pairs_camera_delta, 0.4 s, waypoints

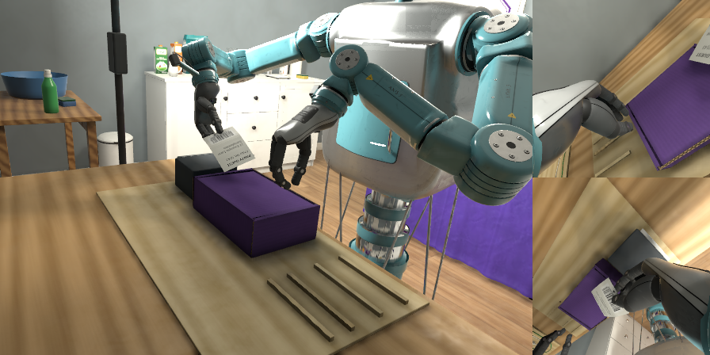R -110 -107 901, 50 60 -62, -27 79 55, 0, tips 16 42 123, 23 59 125, 6 51 125. L 42 3 709, -7 94 34, 81 -14 56, 13, tips 15 -33 125, 21 -60 125, 4 -60 125. Base. Camera 383, 8 -94 -34

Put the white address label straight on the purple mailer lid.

R: position x=+41 y=+36 z=-48 rotation rx=-8.3 ry=-7.7 rz=+7.0 grip=+1 thumb thumb_x=+0 thumb_y=+5 thumb_z=-2 index index_x=+0 index_y=-2 index_z=-1 middle middle_x=+0 middle_y=-4 middle_z=-2 | L: position x=+0 y=+0 z=+0 thumb thumb_x=+0 thumb_y=+0 thumb_z=+0 index index_x=+0 index_y=+0 index_z=+0 middle middle_x=+0 middle_y=+0 middle_z=+0
